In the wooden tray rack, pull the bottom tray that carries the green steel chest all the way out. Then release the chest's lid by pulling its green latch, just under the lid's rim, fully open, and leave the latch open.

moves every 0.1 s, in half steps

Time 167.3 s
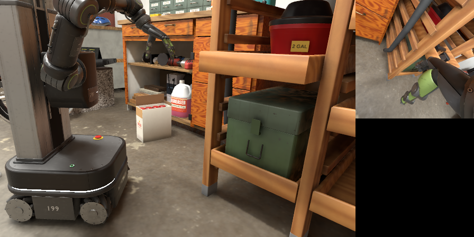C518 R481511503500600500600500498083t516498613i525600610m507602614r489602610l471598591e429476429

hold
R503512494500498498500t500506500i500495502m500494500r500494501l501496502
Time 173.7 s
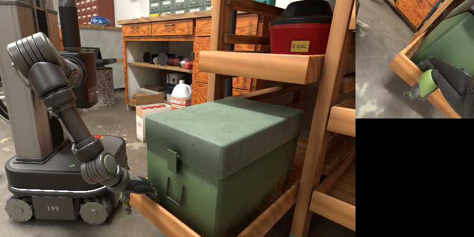C518 R473617404506600505572492569061t516511613i525588613m507588614r489590611l472588595e417509394

R458502457
R473502473l500501500
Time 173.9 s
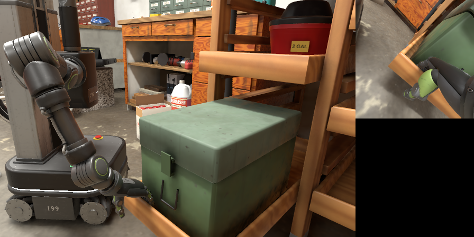C518 R469617400506600506572492569062t516511613i525591612m507589614r489590611l472589595e415509394

Ri499487501l499502499
Ri498484501m500500501
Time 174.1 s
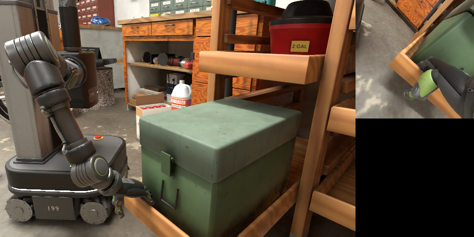C518 R469617399505600505571493570063t516511613i525592612m507590614r489590611l471591594e415508394

Ri498482501l500497501
R487504487t500497500i499484501m500502501r500502500l500499501
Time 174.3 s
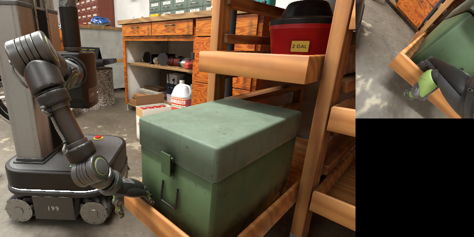C518 R469617399505600505571493570062t516511613i524589612m507590615r489590611l472590594e415508394

R491492491t500492500i499490501m500507500r500507500l500501500
R500474498t500487500i499494501m500511500r500511499l499506497
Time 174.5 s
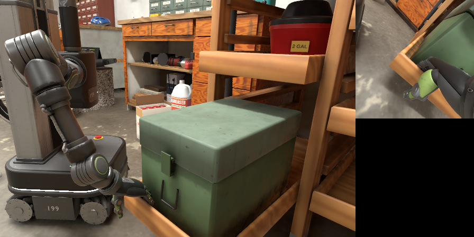C518 R468616399505600504572494569069t516507614i524590612m507594615r489595611l472591594e415507394

R502446496i499494501m500510500l499507496
R495424489498502498500i499496501e512432534
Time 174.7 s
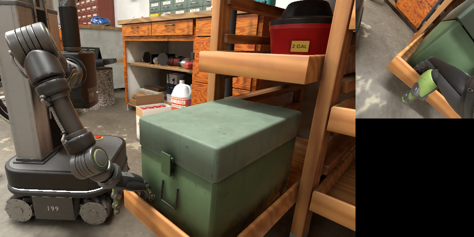C518 R468610398505600504572494569079t516499614i524588612m507601615r489601610l471595592e415503396

R495410475496504498500i500498500m500504499r500502499e521420549
R504406464492504497500i501508499e522428555
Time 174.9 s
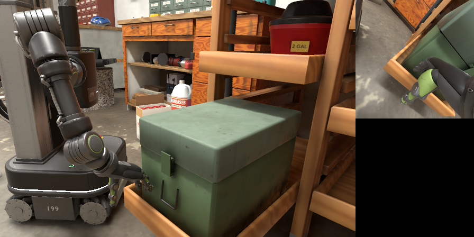C518 R468600395506600501573495568080t516498613i524587613m507603614r489601610l471595592e417494401

R511406457490506497500i501512498m500500499e527438561
R517404452489508495500i501512497l500502499e527448561
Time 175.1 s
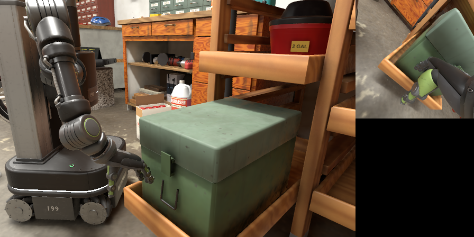C518 R469590390507600497575497566083t516498613i524596611m507602614r489602610l471596592e420487408

R522406450489508495500r500499500e528458559
R525404452486508496500e517466550
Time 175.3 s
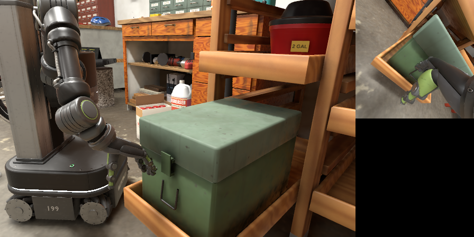C518 R472580384509599492577498564083t516498613i525597611m507602614r489601610l471597591e423482414

R531408459486508496500r500499501e519472550
R538412470488508497500r500499501e523480551
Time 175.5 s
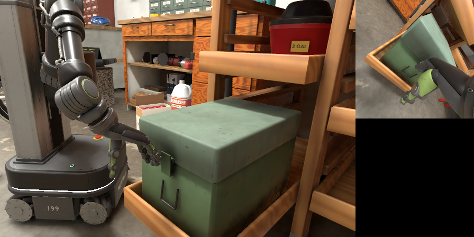C518 R474572381510599488578500563083t516498613i525598611m507602614r489601610l471597591e425479420

R538428482490506497500m500500501e518486538
R529450491492504497500r500501500
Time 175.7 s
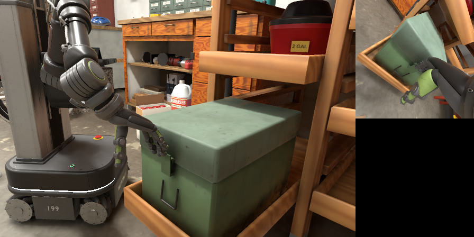C518 R480562378511598483580502560083t516498613i525598610m507603614r489601610l471597591e427477424

R517472496
R508486499498502500500
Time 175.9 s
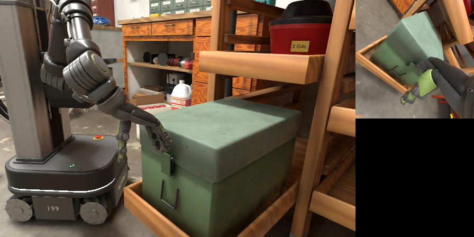C518 R481560378511598482580502560083t516498613i525598610m507602615r489601610l471597591e427476426

R504494500
hold
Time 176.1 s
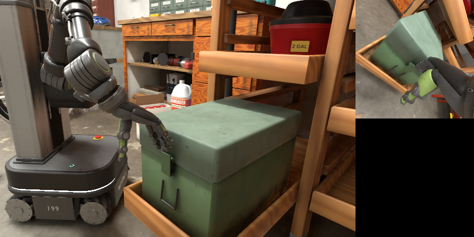C518 R481560378511598482580502559083t516498613i525598610m507602615r489601610l471597591e427476426

hold
R500500502500500498500
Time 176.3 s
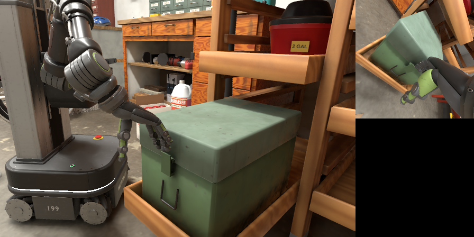C518 R482560378511598482580502559083t516498613i525598610m507602615r489601610l471597591e427476426

R507502507502498496500
R515502512505496492500
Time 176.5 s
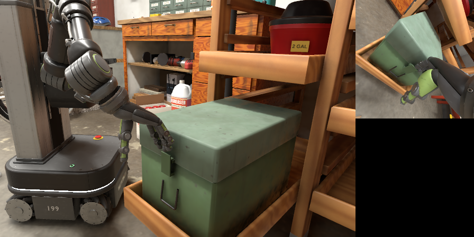C518 R483560379513598483580500560083t516498613i525599610m507602615r489601610l471597591e427476426

R517506514507496493500
R516510516505498494500
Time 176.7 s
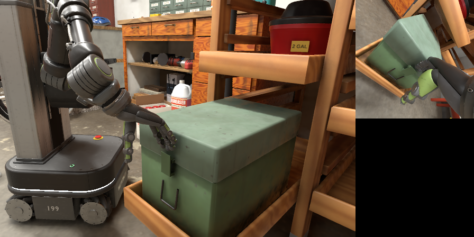C518 R484561380515598485579497561083t516498613i525599610m507602615r489601610l471597591e427477424

R509514511502498496500
R502518504
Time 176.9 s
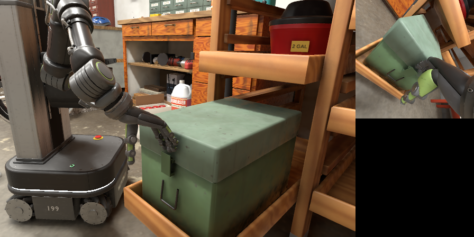C518 R485562381516598486579495561083t516498613i525599610m506600615r489601610l471597591e427478423

R500520502m500502499
R498518500
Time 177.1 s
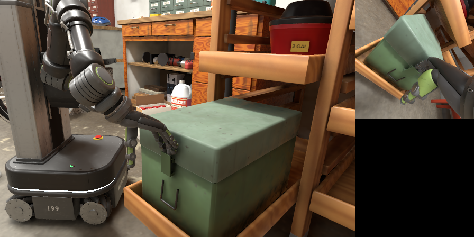C518 R485565381517598487578494562083t516498613i525599610m506601615r489601610l471597591e427478422

R491512493498502504500m500503499
R485510486493502507500
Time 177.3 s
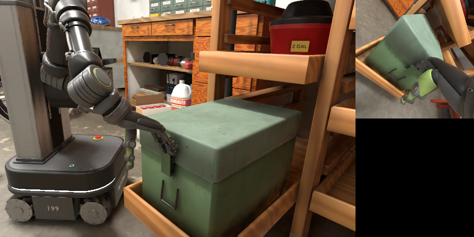C518 R485565380517598486579495561083t516498613i525602609m506605614r489601610l471597591e426478421

R476512477489502513500
R467516468486504515500
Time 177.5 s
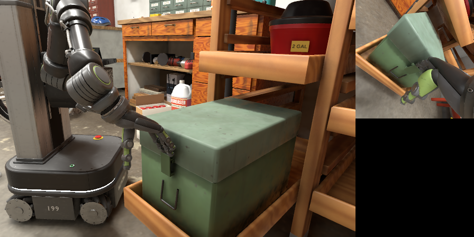C518 R482566378513598482579500561083t516498613i525603609m506607613r489601610l471597591e427478422

R464530466486506517500i501494503m501493502e519508506
R471530475486504515500
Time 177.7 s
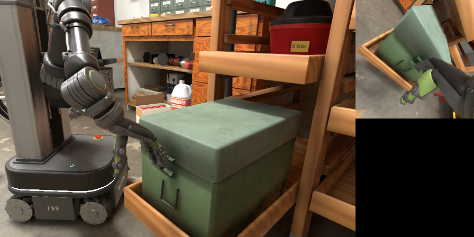C518 R478569374508597478580507559083t516498613i525600610m507603614r489601610l471597591e428479422

R478534483486504515500
R485538488487504513500m500499500
